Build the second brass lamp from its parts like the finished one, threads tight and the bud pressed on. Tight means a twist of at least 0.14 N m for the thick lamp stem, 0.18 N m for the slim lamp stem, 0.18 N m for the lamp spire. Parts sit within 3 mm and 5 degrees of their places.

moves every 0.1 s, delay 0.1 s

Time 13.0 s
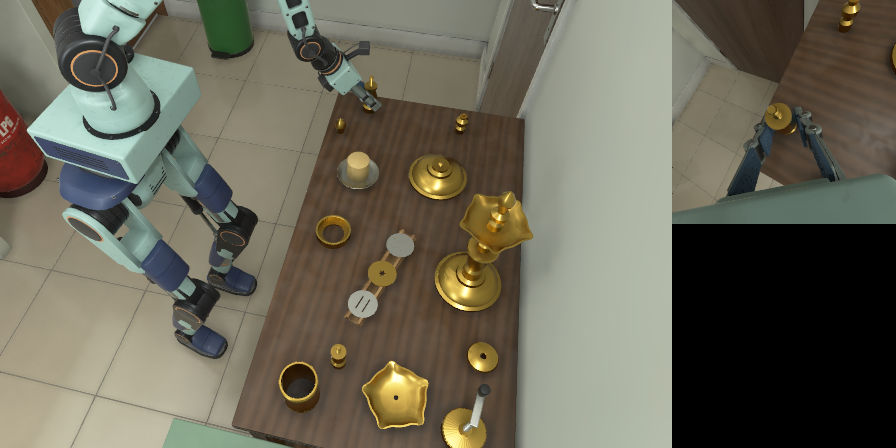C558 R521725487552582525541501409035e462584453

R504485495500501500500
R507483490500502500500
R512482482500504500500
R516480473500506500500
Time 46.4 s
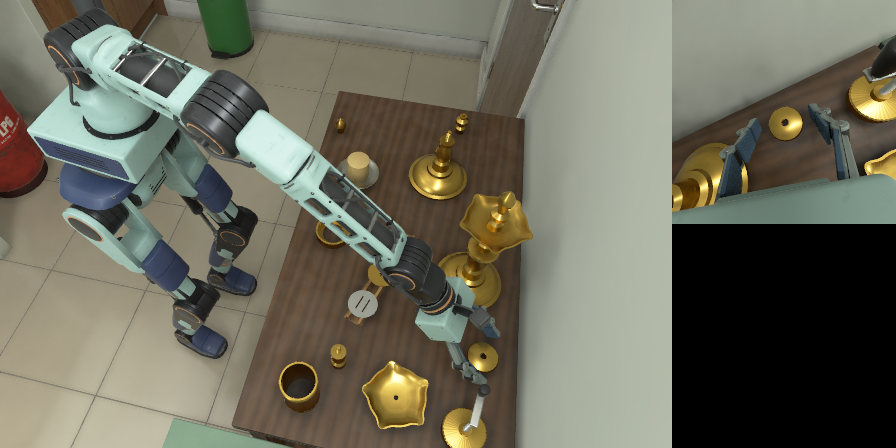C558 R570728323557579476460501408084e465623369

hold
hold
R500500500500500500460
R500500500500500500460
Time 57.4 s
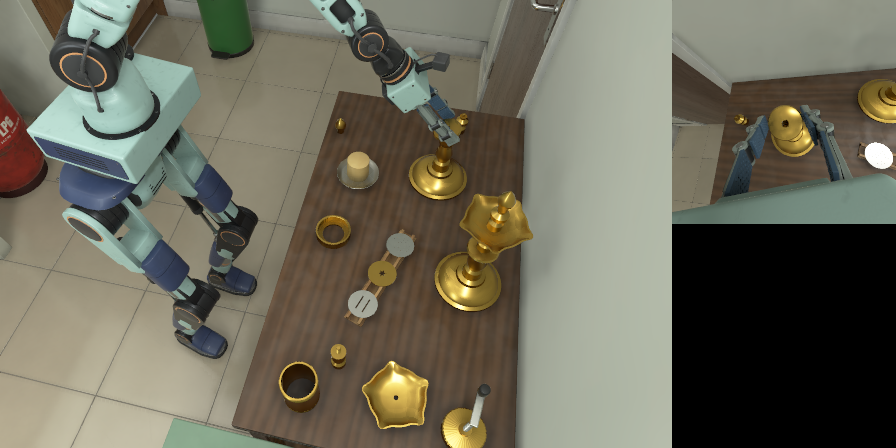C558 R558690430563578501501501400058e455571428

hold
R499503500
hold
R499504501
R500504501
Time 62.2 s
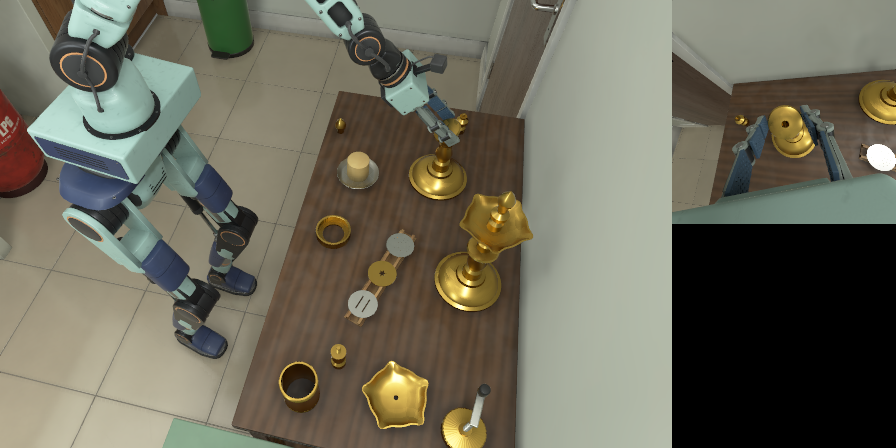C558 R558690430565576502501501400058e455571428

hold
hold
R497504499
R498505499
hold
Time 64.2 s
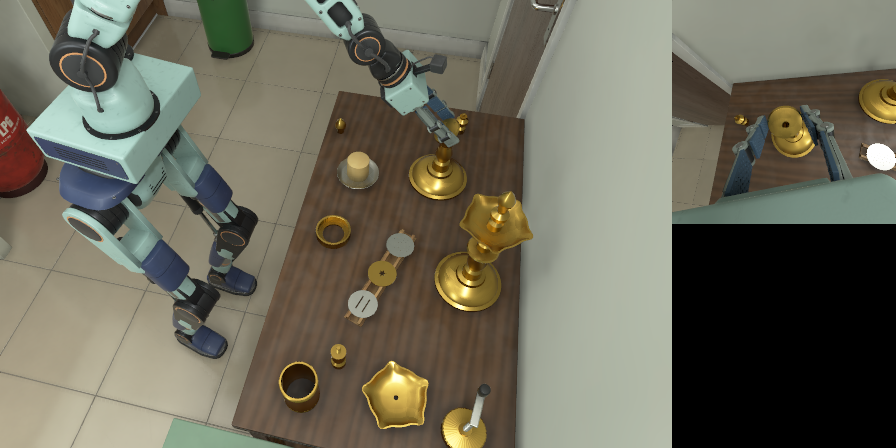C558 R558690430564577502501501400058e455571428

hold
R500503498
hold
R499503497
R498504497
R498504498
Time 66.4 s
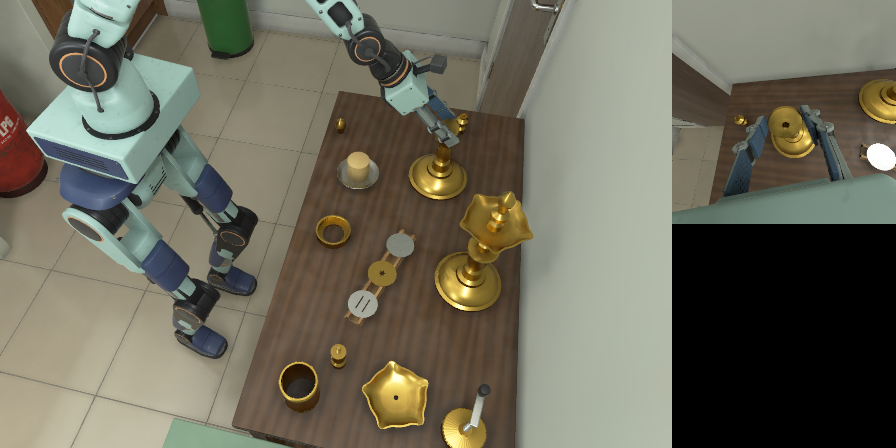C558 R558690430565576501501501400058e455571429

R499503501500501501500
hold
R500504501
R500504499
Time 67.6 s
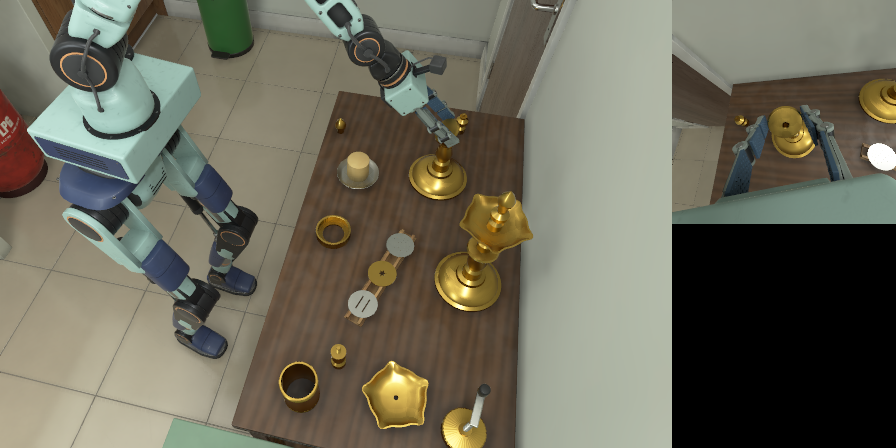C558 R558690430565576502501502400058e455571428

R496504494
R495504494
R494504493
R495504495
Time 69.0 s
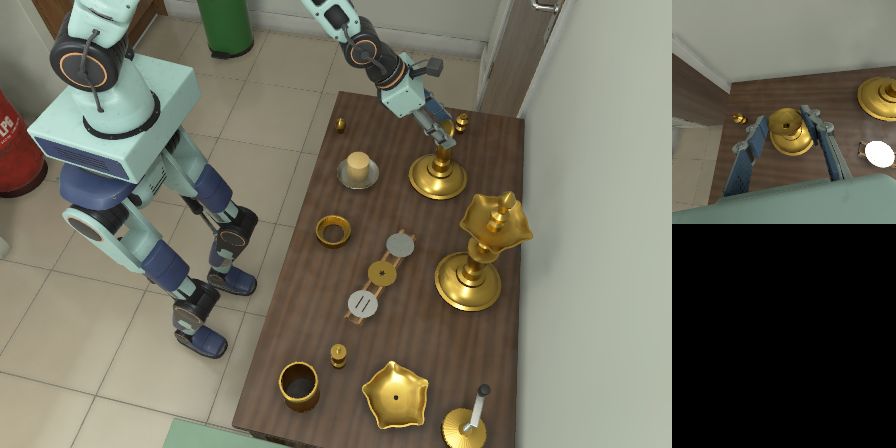C558 R556690429564576502501502400058e454570427

R493489499504503501500
R494487498508507503500
R495489497513512506500
R498490495519517508500
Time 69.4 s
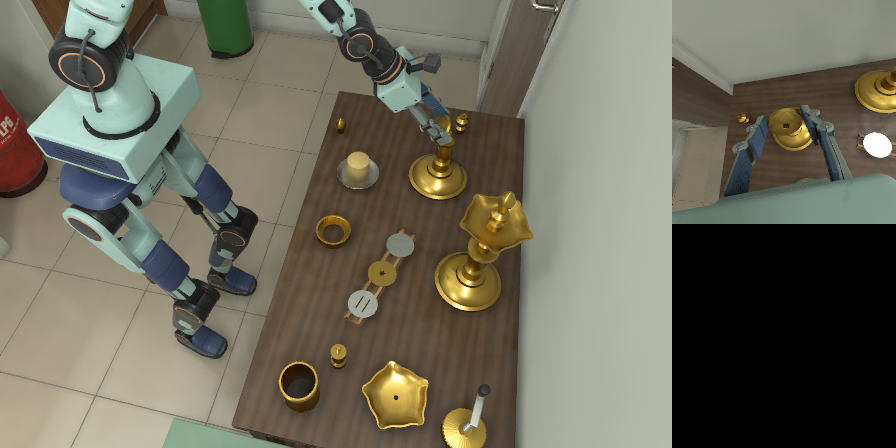C558 R554687428562578503495508400058e451567424

R500494493522521510500
R501495493524524512500
R501496494524525513500
R502496494522526513500
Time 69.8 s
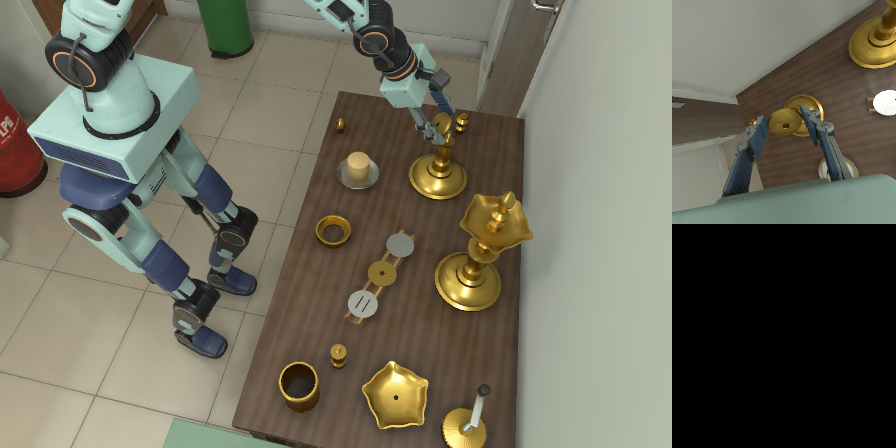C558 R553684426551585511461534414058e450568412

R502497494521527514500
R501498494520527515500
R501500492518527516500
R502502492517527517500
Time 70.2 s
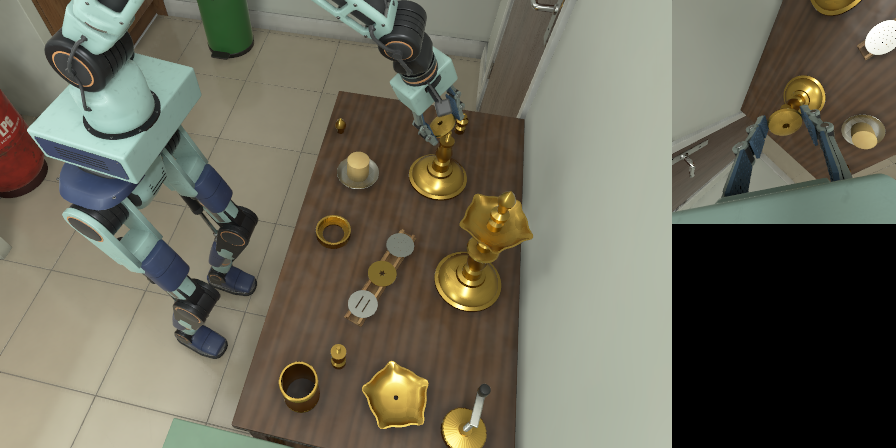C558 R554683423537591521424542451058e454572409

R502504492516527517500
R502506491515528518500
R502506491513527519500
R501506492511524517500
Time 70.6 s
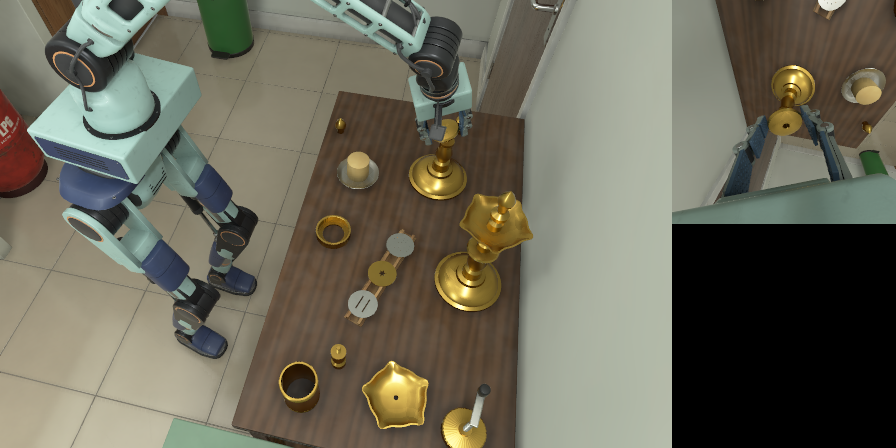C558 R555684420522593531403524497058e462580408

R501505493509520514500
R500503495506515510500
R501502497503509507500
hold
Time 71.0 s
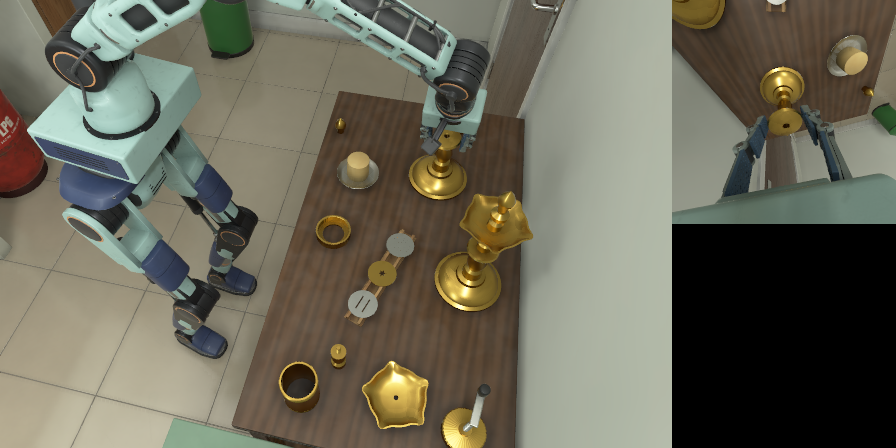C558 R556687417511592538404500530058e468588406

hold
hold
R499499500501500500500
hold
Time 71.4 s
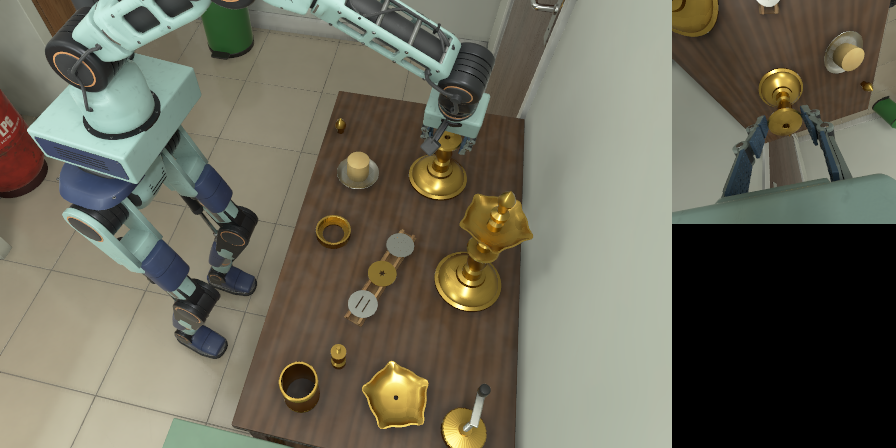C558 R556687417510592538406497533058e469590406

R500499500
R502499503
R504500508500500501500
R506500515499500502500
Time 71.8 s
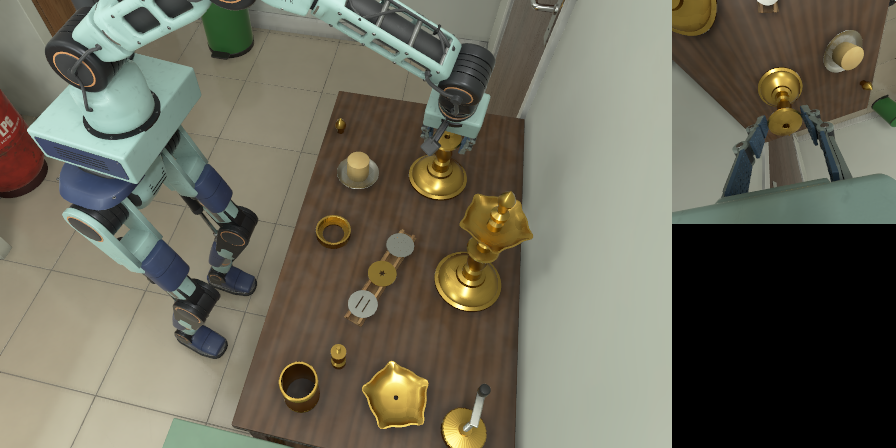C558 R556687418509592539406496533058e470591407

R507501520499499503500
R507501519
R506503515500500502500
R504502509
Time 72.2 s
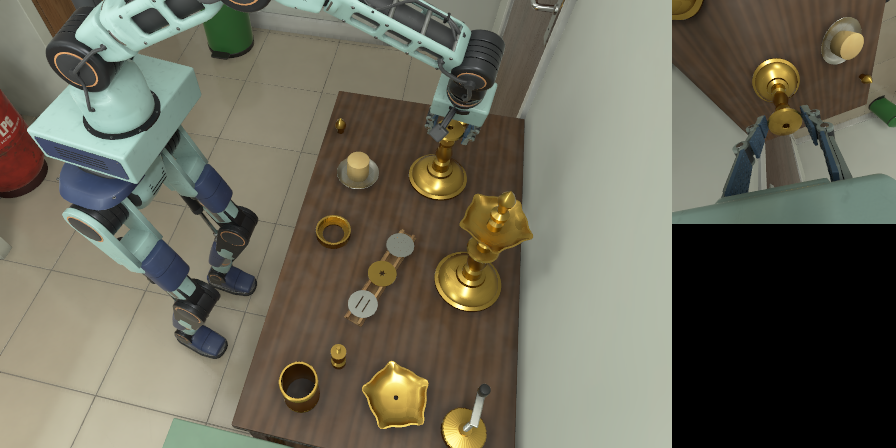C558 R559688425506593537406493532058e473594411

R502502505
hold
hold
hold
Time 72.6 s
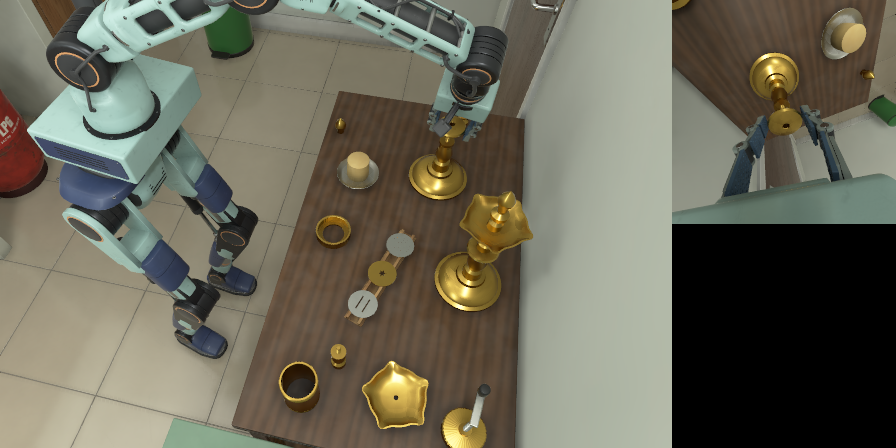C558 R560689428505593537406492532058e474596412

hold
R499500500
R499502501
R500503501
R500504500
R500505499
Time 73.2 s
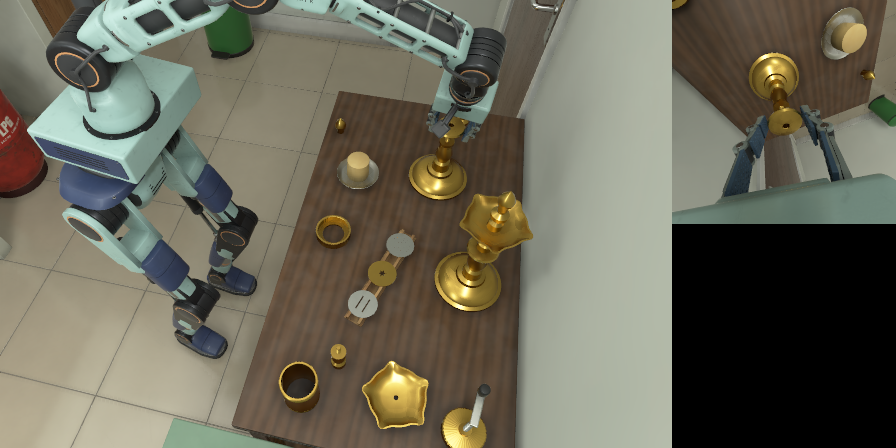C558 R560690428505593537406492532058e474596412

R500505500
R500499500
hold
hold
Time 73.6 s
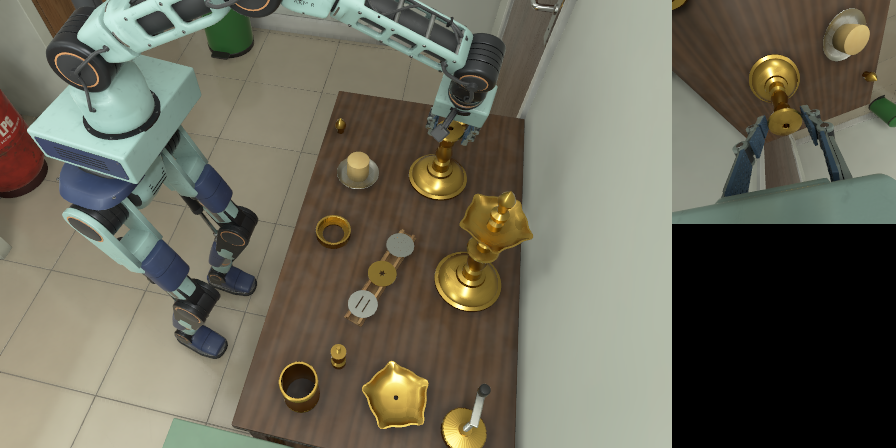C558 R560691427505593537406492532058e474597412

hold
R500499500
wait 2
R500501500
R500504500
R500506500
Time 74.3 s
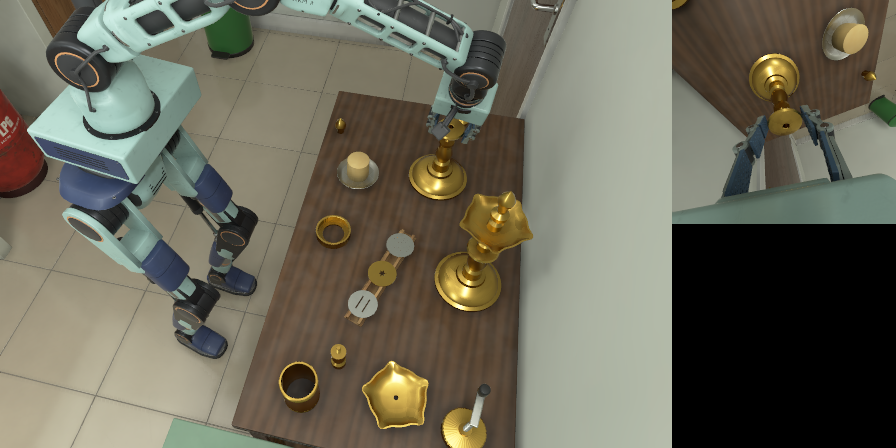C558 R560691428505593537406492532058e474596412

R500508501
R500505501
R500504501
R501505501
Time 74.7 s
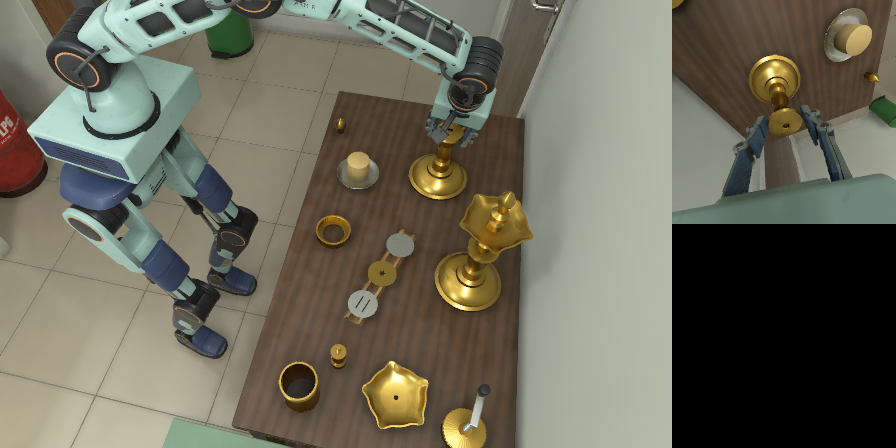C558 R560694427505593537406492532058e475598412

R501505501
R500505501
R500505501
R500505501
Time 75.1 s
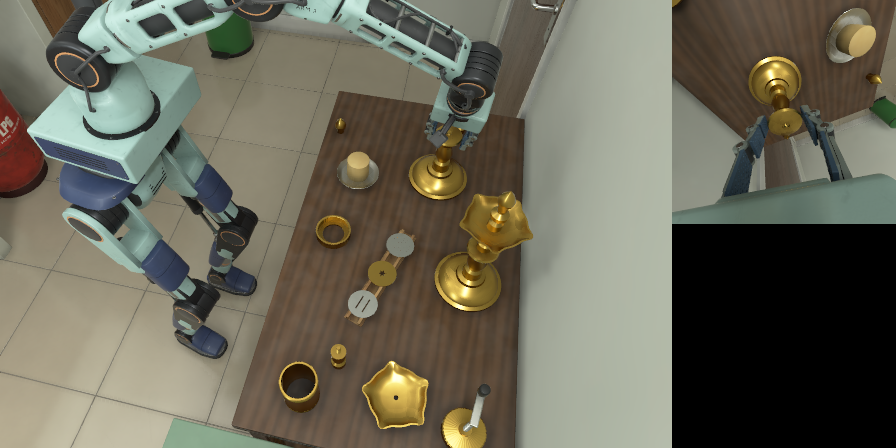C558 R560696427505593537406492532058e475599412

R501505501
hold
R500499500
hold
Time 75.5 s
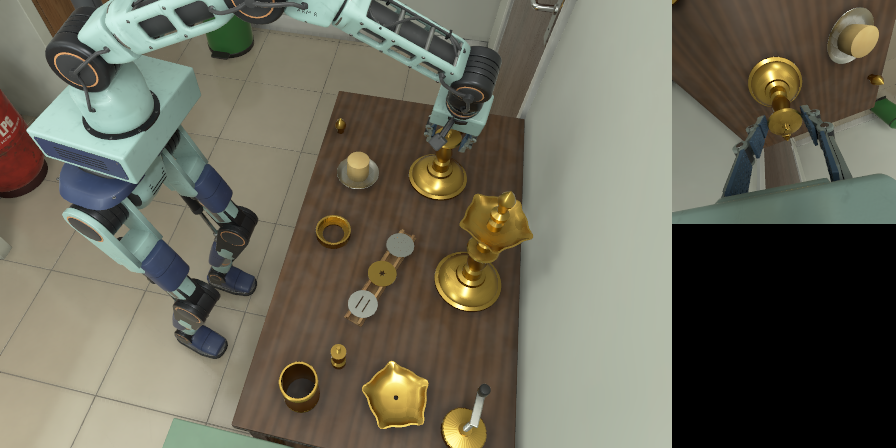C558 R560697427505593537406492532058e476599412

hold
hold
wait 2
R500500501500500500530
hold
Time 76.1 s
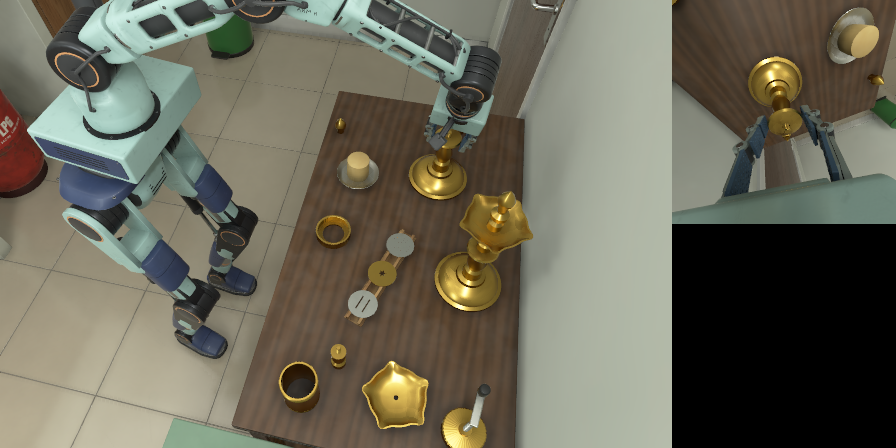C558 R560697427505593537406492532058e476599412

R500500500
hold
hold
hold
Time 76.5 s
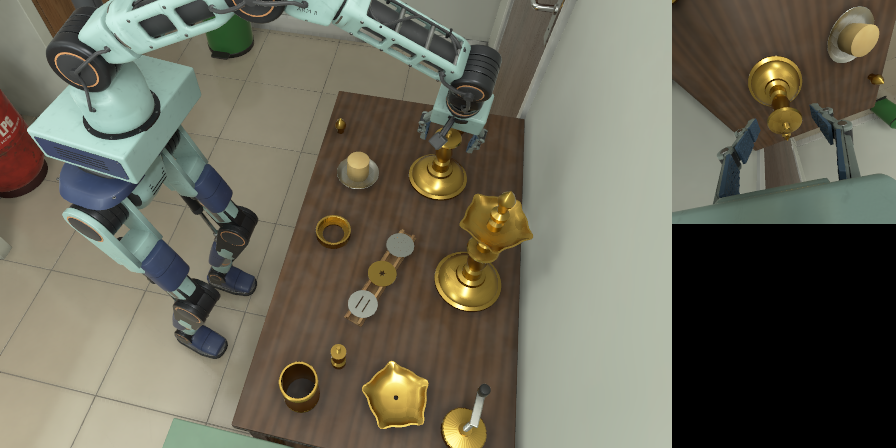C558 R560697428505593537406492532088e476599412

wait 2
R500497499
R499493497
R498488493
R497485489499499499468
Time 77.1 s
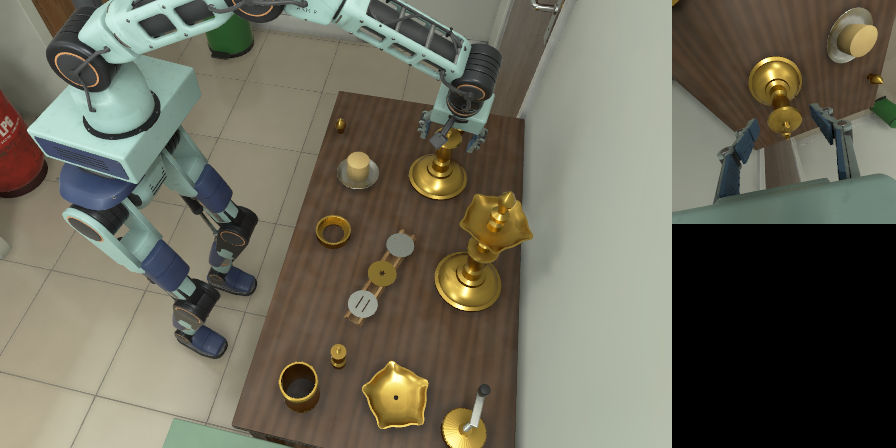C558 R560695427505593537406492532088e475598411

R494484483497498498500
R489487477495496498500
R485491470493494496500
R481496464491493495500
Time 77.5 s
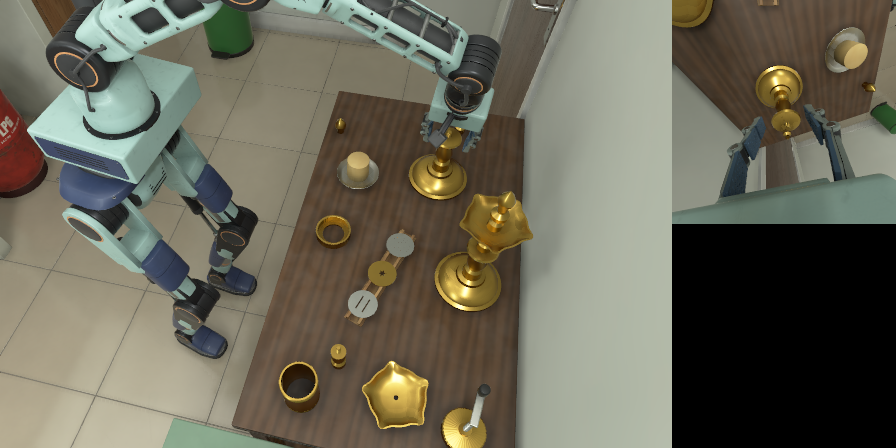C558 R557689420506594534405496529063e472593410

R476501458488492495500
R475506457487491495500
R473509455486490495500
R473509455485490496500
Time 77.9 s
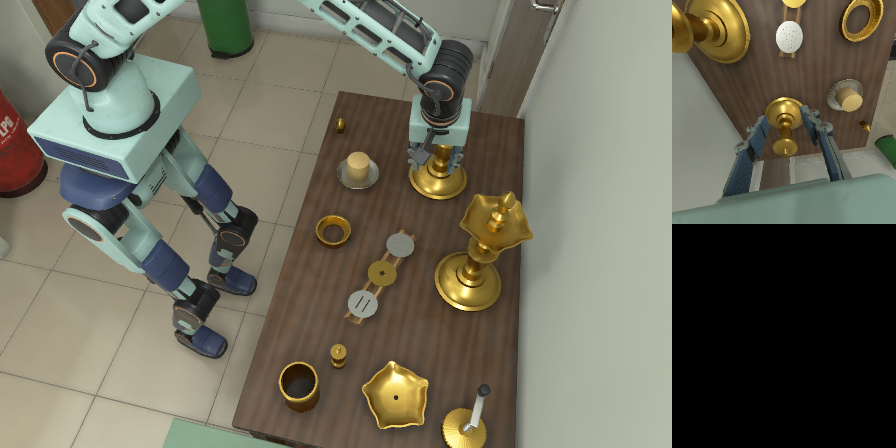C558 R548690402511597519402508517056e464582408

R473509454485490497500
R474509454485490497500
R474509455485490497500
R472508454485490498500
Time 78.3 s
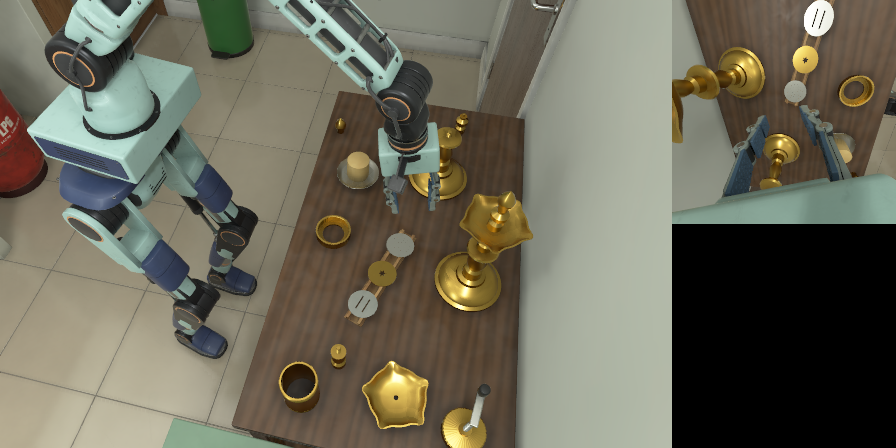C558 R536694382517599500401517499056e457575407

R473508455485491498500
R473509454484491499500
R473509454484490499500
R474508455485490500500
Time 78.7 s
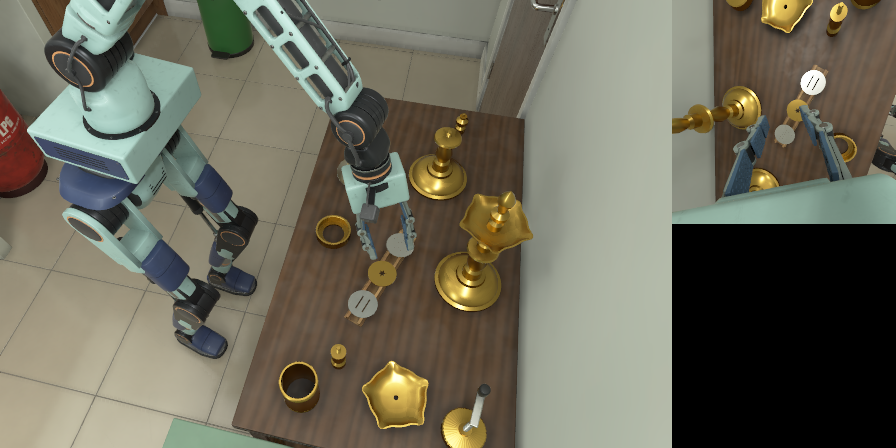C558 R524698361522596480404518480056e453572406

R473508455485491500500
R473509455484492501500
R475508457484492501500
R477508460486492501500
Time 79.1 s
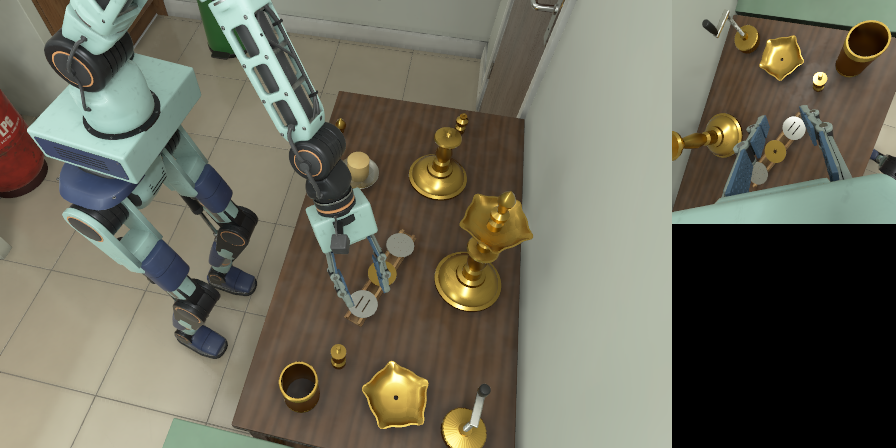C558 R511702338527588461409511461056e454573405

R479507465488494502500
R483506472489496502500
R489503481492497501500
R493502488495498500500
